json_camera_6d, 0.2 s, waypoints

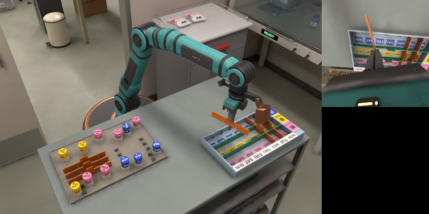R 293 46 1245, -1 74 67, 65 -50 57, 2. Base. Camera 1869, -2 -76 -65
{"arm": {"position": [0.293, 0.046, 1.245], "rotation": [-0.762, -0.443, 0.473, 0.648, -0.504, 0.571], "gripper": 0.002}, "base": [0.000, 0.000, 0.000]}

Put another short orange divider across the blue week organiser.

{"arm": {"position": [0.357, 0.044, 1.250], "rotation": [-0.631, -0.529, 0.568, 0.776, -0.420, 0.471], "gripper": 0.000}, "base": [0.000, 0.000, 0.000]}
